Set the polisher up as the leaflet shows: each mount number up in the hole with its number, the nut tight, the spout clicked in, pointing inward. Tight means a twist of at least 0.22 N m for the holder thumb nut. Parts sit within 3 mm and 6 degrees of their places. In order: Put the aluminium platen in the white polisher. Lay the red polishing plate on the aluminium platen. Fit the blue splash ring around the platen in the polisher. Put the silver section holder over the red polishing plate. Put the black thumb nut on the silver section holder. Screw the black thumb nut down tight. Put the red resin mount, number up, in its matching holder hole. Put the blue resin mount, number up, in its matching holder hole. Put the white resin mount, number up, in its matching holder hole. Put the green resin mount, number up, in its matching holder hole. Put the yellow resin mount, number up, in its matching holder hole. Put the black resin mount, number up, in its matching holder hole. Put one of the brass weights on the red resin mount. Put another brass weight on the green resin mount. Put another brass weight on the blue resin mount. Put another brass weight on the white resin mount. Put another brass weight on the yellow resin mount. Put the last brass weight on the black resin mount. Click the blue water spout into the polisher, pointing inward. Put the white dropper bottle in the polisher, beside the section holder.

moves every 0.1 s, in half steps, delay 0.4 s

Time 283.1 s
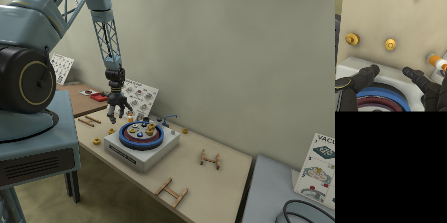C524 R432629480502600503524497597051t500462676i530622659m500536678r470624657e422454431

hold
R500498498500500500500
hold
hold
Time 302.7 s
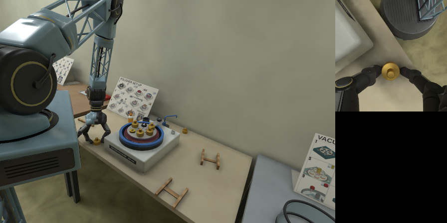C524 R414652452504598478405497468035t500469675i530621660m500526677r470621660e436474443

R498490502i500492505r500492505
R497472506i500492505m500469488r500492505
R499444512t500521493i500492505m500468487r500492505
R502416514500502500500t500518494i500492505m500471489r500492505
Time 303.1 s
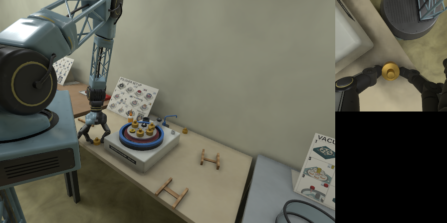C524 R414652452505598478405497468033t500470675i530612667m500526677r470612667e435474443

R517398514500504500500t500516495i500491504m500475491r500493504
R539396508500506500500t500518494i500493503m500472489r500496502
R564408501t500520494i500495502m500470488
R585424493498504502500r500498500
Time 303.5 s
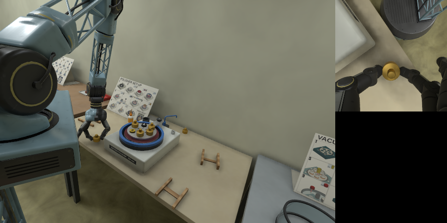C524 R413645454504598478405497468033t500471675i530603672m500527677r470604672e437470441

R598440487498506502500
R606452484t500519493r500497501
R609460480500504500500t500518494m500472489r500497501
R609466478500504500500
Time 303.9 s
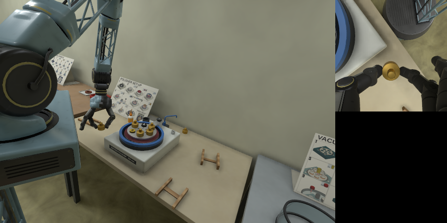C524 R424624455504598479404497471033t500471675i530595676m500527677r470598675e449453426

R609468478498504498500
R605470479498504498500t500517494m500473490
R588472484
R568478485500502500500m500474490
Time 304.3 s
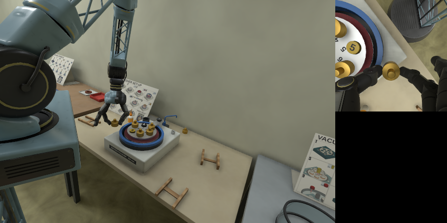C524 R446616451502598479404497474033t500470675i530595676m500527677r470595676e462446414

R541488490500502500500
hold
R502498500
hold
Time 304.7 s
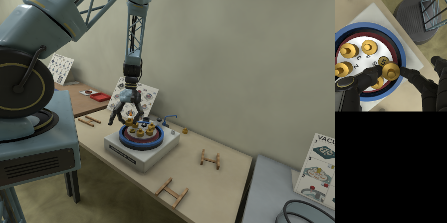C524 R463611448502598478403497476033t500470675i530595676m500527677r470594676e470443407

hold
R502522500
R502542500
R500546498
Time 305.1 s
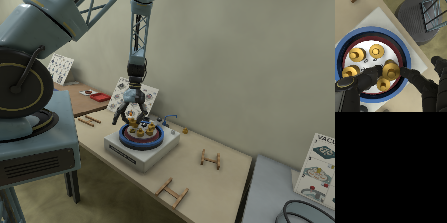C524 R466610447502598478403497476033t500470675i530595676m500527677r470594676e472443404

R500530500
R500518498
R502516498
hold
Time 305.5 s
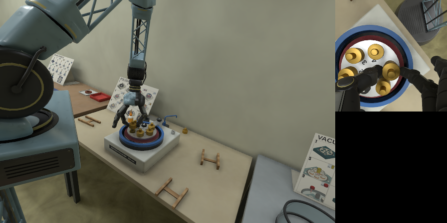C524 R467616447502598478403497477033t500470675i530595676m500527677r470594676e473447408

hold
hold
hold
hold
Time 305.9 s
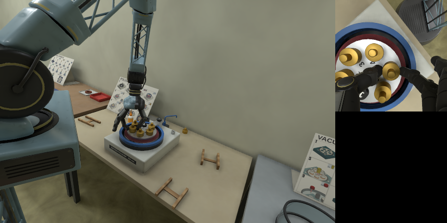C524 R467620447502598478403497476033t500470675i530595676m500527677r470594676e474449410

hold
Rt500508498m500486496
Rt500499500m500499500
R500498500m500501500
R500496500
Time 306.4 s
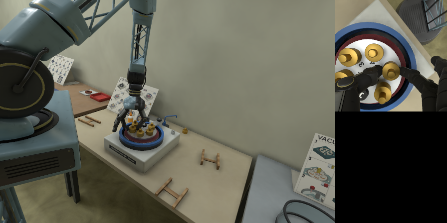C524 R467620447502598478403497476033t500470675i530595676m500527677r470594676e474449410

R500494500t500500499m500500499
Rt500499500m500501500
Rt500495500i500502499m500504500r500502499
Rt500494500i500514492m500506500r500515493
Ri500520489r500517491
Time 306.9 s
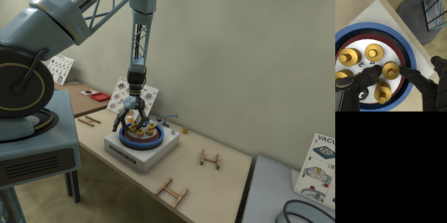C524 R467620447502598478403497476037t500468676i530595676m500529678r470594676e474449410

Rt500497500i500518489m500503500r500519488
Rt500499500i500513491r500515489
R500488502i500511492r500513490
R497468506i500508494e488480485
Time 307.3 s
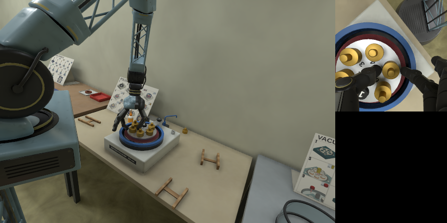C524 R467619447502598478403497476044t500465675i530598674m500532678r470598675e474449410

R502448514502502500500t500499500i500506495m500502500r500505496
R512438523506504501500r500503498
R536446536508506503500
R565464549512506503500
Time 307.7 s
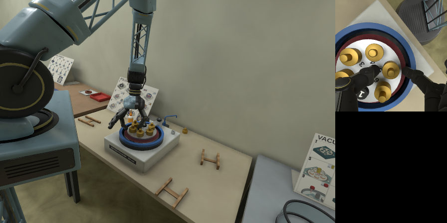C524 R467619447502598478403497476049t500463675i530618662m500535677r470619661e474448410

R590486560512508503500
R600502563512508503500
R602512563512508503500
R604516562514506502500
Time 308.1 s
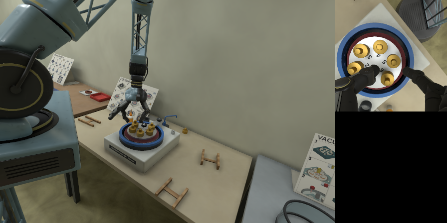C524 R471607453501598482402497479051t500462675i530624657m500536677r470625657e475442401

R604520562514506500500
R602520561514506500500
R602522563514508502500
R602520561514508500500
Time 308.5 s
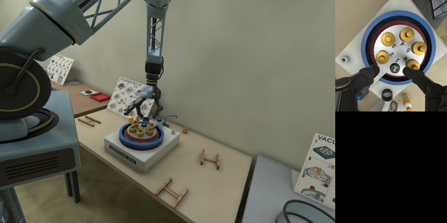C524 R490607466498599490401496484051t500462675i530624657m500536677r470625657e487450400

R602520561512506499500
R600520561512506499500
R600524563514506500500
R600528561514508500500
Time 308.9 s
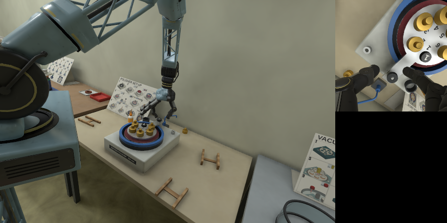C524 R511611479496600499401496489051t500462675i530624657m500536677r470625657e498461400

R596536563514508500500
R588550562516508498500
R576568559516508498500
R559580551516508498500
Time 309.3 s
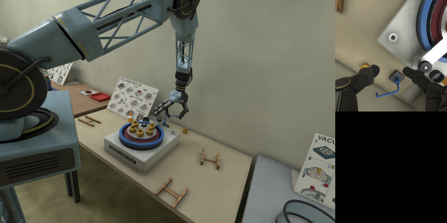C524 R529614490496600505400496492051t500462675i530624657m500536677r470625657e506471401

R538580540514506498500
R517568526510504497500
R505544513
R500520504504502498500
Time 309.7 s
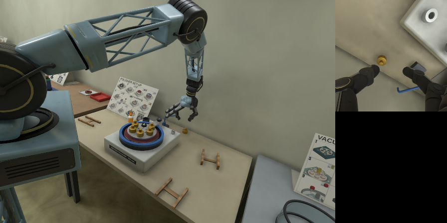C524 R547624502496599515400496498051t500462675i530624657m500536677r470625657e514489404

R500504502
hold
hold
hold
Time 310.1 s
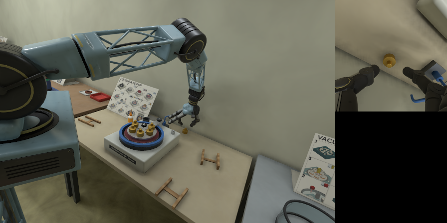C524 R552638508497598521400497501051t500462675i530624657m500537677r470625657e517503407

hold
R501522508
R502544516
R502560518
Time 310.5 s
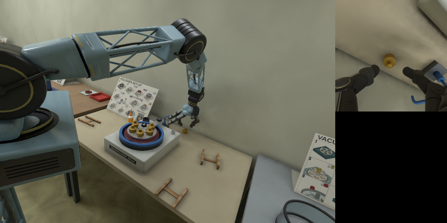C524 R552638509497597522400497501051t500462675i530624657m500537677r470625657e517503407

R502556516t500501500m500499500
R499544510t500505500m500496500
R499532506t500508500m500492500
R502514504t500502501m500494501
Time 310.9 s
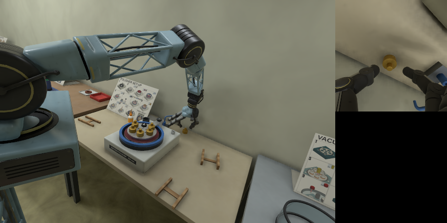C524 R553645511497598522400497501051t500462675i530624657m500537677r470625657e516510410

Rt500505499i500498502m500492499r500499501
R500500500t500512497i500495505m500482495r500496504
Rt500523493i500493506m500469488r500492507
Rt500524492i500492506m500469487r500491507
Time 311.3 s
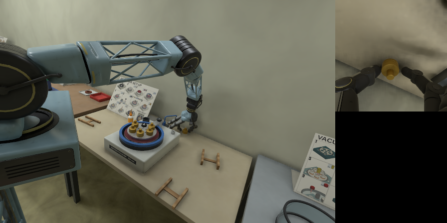C524 R553652513497598522400497501041t500467676i530624657m500531678r470625657e516517412

Ri500492506m500469487r500492506
Rt500523492i500492506r500492506
R498488498t500522493i500492505r500492505
R499470494i500492505m500469488r500492505
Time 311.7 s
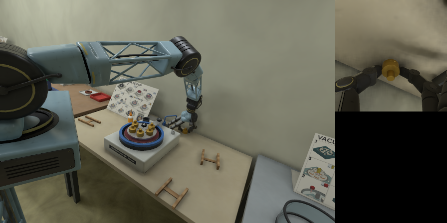C524 R553652513497597522400497501033t500470675i530619662m500526677r470620662e516517412

R498440486500506500500t500521493i500492505m500470488r500493504
R494414477500518500500i500492505r500493504
R483400470500530500500t500520494i500492505m500471489r500493504
R465404466500536500500t500519494i500494503m500472490r500494503
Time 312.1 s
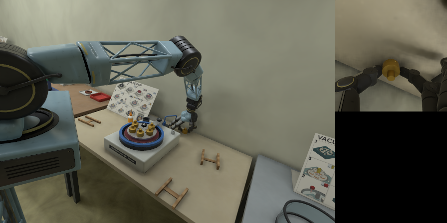C524 R553651513497597522400497501033t500470675i530609669m500526677r470609669e516516412

R450414460500538500500m500473490r500496502e446372498
R438424457500540502500t500518494r500497501
R427434454500540502500t500517494i500498501m500474490r500497501
R415446450498540502500t500516495i500497501m500475491r500497501
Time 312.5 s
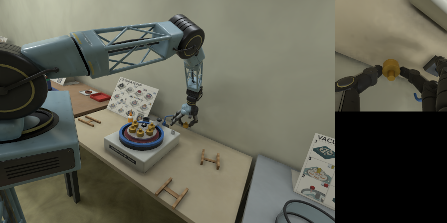C524 R549632507502597523402497519033t500471675i530599675m500527677r470600674e512493408

R407452450498538500500m500476491r500497501
R401456449498538500500m500475491
R399460447498538500500
R399462447498538502500
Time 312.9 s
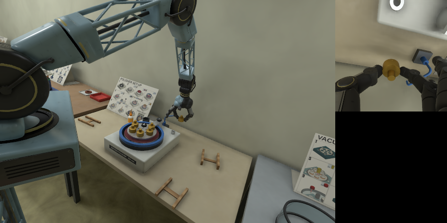C524 R538620499507597523409496542033t500471675i530597676m500527677r470596676e503474408

R399462449498538502500
R399462451498538500500m500476491
R401464451498538500500
R403466453498538500500t500515495
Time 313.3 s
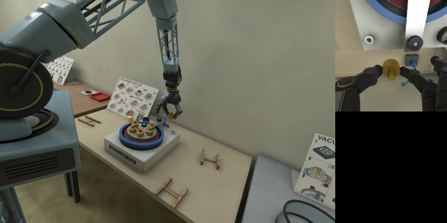C524 R518612488512597520424496565033t500471675i530594676m500527677r470594676e483455410

R411474452498538502500e408460492
R416484457498538502500e414472497
R428498462498538500500e421486507
R443514472498536500500e425502522
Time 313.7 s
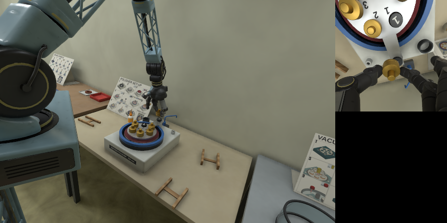C524 R498605478517597516444496583033t500471675i530594676m500527677r470594676e460442411

R462530480498532500500e446516532
R485538488498526500500
R498530496498516500500
hold
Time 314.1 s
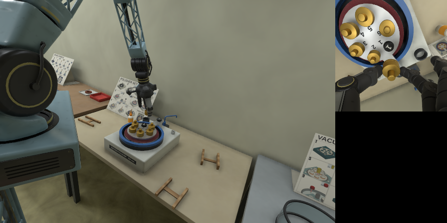C524 R481603469520597510471496596033t500471675i530595676m500527677r470594676e438436411

R500502500
hold
hold
R500522498
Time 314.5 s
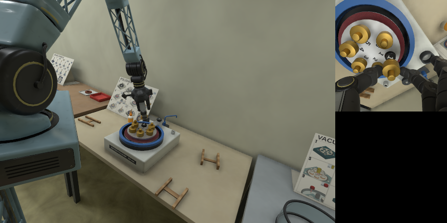C524 R480610467521597507483497599033t500471675i530595676m500527677r470594676e434440417

R502544496
R502550496
R502534500502500500500
R500522498
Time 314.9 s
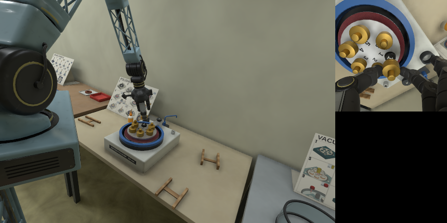C524 R479611467521597507483497599033t500471675i530595676m500527677r470594676e434441418

R500516498
R500512500
hold
hold
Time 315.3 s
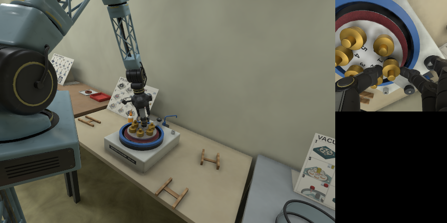C524 R480619467521597507483496599033t500471675i530595676m500527677r470594676e436447423

hold
hold
hold
Rt500508498m500487496
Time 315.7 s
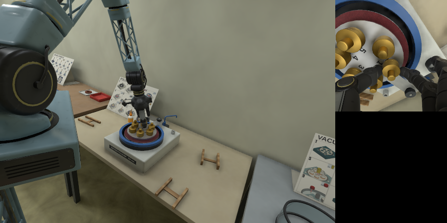C524 R480621467521597507483496599033t500470675i530595676m500527677r470594676e436448424

R500498500t500499500m500499500
R500496500m500501500
hold
R500496498t500500499m500501500
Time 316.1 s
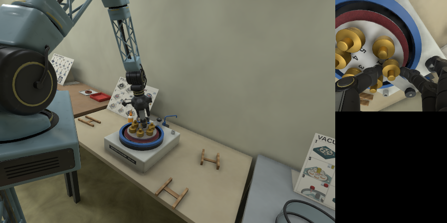C524 R480621467521597507483496599033t500470675i530595676m500527677r470594676e436448424

R500496498t500499500
Rt500495500i500502499m500504500r500502499
Rt500494500i500515492m500506500r500515492
Rt500495500i500520489r500520489
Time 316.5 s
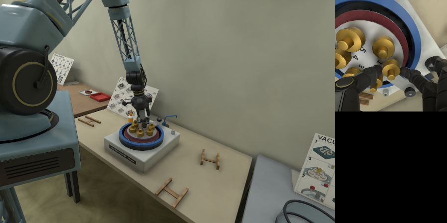C524 R480620467521597507483496599037t500468676i530595676m500529678r470594676e436447424

Ri500522486m500503500r500517490
Ri500516489r500515490
R498490500i500511491r500512491
R494472499r500510492
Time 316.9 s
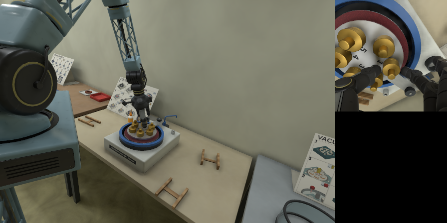C524 R480620467521597507483496599047t500464676i530606671m500534678r470606670e436447424

R494456501t500503500i500504497m500497500
R496452504t500502500m500496500r500502498
R512460521500498504500t500509498i500496503m500485496r500496503
R531470548497496506500t500502500i500500499m500499500r500501499
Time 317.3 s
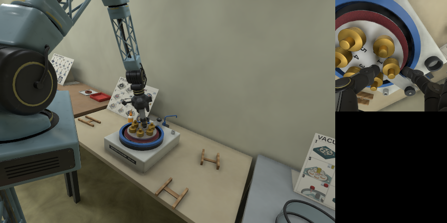C524 R480619467521597507483496599049t500463676i530622659m500535678r470621660e436447423

R555480570497496506500t500504499i500499500m500494499r500501500
R563488585497494508500t500499501i500503497m500505502r500503498
R567490590499494508500i500502499
R573490590501494508500i500501500m500504501
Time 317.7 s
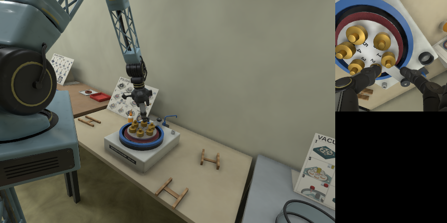C524 R481609471519598507482496598035t500468675i530621659m500526676r470622659e438441417

R573490590501494508500i500501500
R570492592499494508500
R568492592499494506500
R568494592499494506500
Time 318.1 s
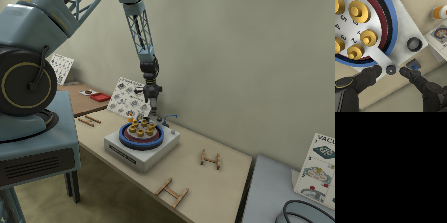C524 R492607486515599506479497598039t500467675i530625656m500530678r470625657e449446419

R561506585501494506500
R552526576501494508500
R532556560499494508500
R510584541499494506500
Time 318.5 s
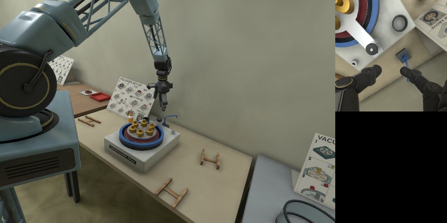C524 R508605507509599505474498597041t500467676i530625657m500531678r470625657e466460425

R491602525499494506500e516584536
R484604514501494506500
R487590511502496504500
R489570507502498502500
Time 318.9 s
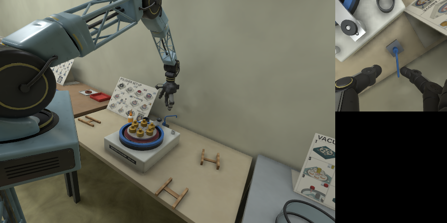C524 R515612519504600504471497596041t500467676i530625657m500531678r470625657e473473430

R492542503500498502500
hold
R500502500
hold
